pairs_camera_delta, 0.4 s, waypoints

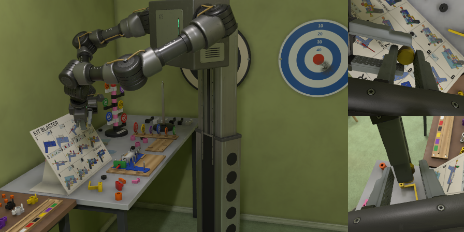R -381 32 1688, 11 73 -67, -99 6 -11, 39. L -378 35 1677, -4 67 74, 11 74 -67, 25. Base. Camera 716, -3 -97 -25

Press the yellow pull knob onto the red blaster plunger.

R: position x=+2 y=+3 z=-3 rotation rx=+0.1 ry=+0.5 rz=+0.1 grip=-20 | L: position x=+1 y=-1 z=+0 grip=-8
